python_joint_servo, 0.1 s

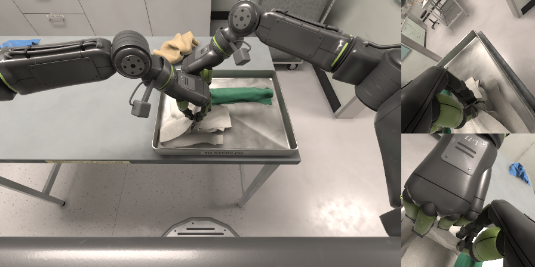R joints 83 24 -84 81 110 -63 -38, 482 13 914, -10 3 -99, 0 100 3, 0, tips 17 35 126, 27 48 125, 7 51 126, -10 43 56, -22 42 51. L joints 86 39 -90 113 91 -50 -18, 406 14 911, 10 -3 -99, -3 100 -3, 1, tips 15 -37 125, 22 -53 126, 7 -53 126, -10 -43 56, -22 -42 51. Torso joints 372. Base. Head 0 58. Camera 92 0 1326, 53 0 -85, 0 -100 0
right.servo_j([1.444, 0.422, -1.458, 1.418, 1.925, -1.107, -0.663])
right.gripper.move(0.000)
right.move_thumb(0.017, 0.035, 0.126)
right.move_index(0.027, 0.048, 0.125)
right.move_middle(0.007, 0.051, 0.126)
right.move_ring(-0.010, 0.043, 0.056)
right.move_little(-0.022, 0.042, 0.051)
left.servo_j([1.499, 0.674, -1.572, 1.979, 1.592, -0.870, -0.306])
left.gripper.move(0.001)
left.move_thumb(0.015, -0.037, 0.125)
left.move_index(0.022, -0.053, 0.126)
left.move_middle(0.007, -0.053, 0.126)
left.move_ring(-0.010, -0.043, 0.056)
left.move_little(-0.022, -0.042, 0.051)
torso.move(0.372)
base.move(0.000, 0.000, 0.000)
head.move(0.000, 1.013)

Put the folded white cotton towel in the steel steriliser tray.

right.servo_j([1.413, 0.458, -1.457, 1.430, 1.918, -1.103, -0.697])
right.move_thumb(0.019, 0.070, 0.110)
right.move_index(0.019, 0.035, 0.119)
right.move_middle(0.005, 0.035, 0.117)
right.move_little(-0.021, 0.042, 0.051)
left.servo_j([1.474, 0.631, -1.590, 1.960, 1.540, -0.847, -0.274])
left.gripper.move(0.000)
left.move_thumb(0.018, -0.068, 0.111)
left.move_index(0.020, -0.039, 0.120)
left.move_middle(0.005, -0.037, 0.117)
left.move_little(-0.021, -0.041, 0.051)
